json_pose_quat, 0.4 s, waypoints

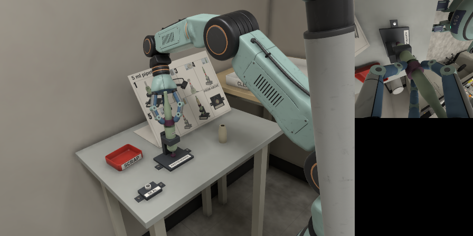R 494 -40 921, -38 32 -87, -66 57 50, 34, tips 0 -24 146, 22 12 146, -22 14 146. Base. Camera -106 541 1351, 62 -64 -46, -75 -65 -10
{"arm": {"position": [0.494, -0.040, 0.921], "rotation": [0.111, 0.402, -0.878, -0.233], "gripper": 0.034, "thumb": [0.000, -0.024, 0.146], "index": [0.022, 0.012, 0.146], "middle": [-0.022, 0.014, 0.146]}, "base": [0.000, 0.000, 0.000]}

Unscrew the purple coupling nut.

{"arm": {"position": [0.494, -0.039, 0.920], "rotation": [0.111, 0.401, -0.879, -0.234], "gripper": 0.042, "thumb": [0.000, -0.029, 0.146], "index": [0.026, 0.015, 0.147], "middle": [-0.026, 0.016, 0.147]}}
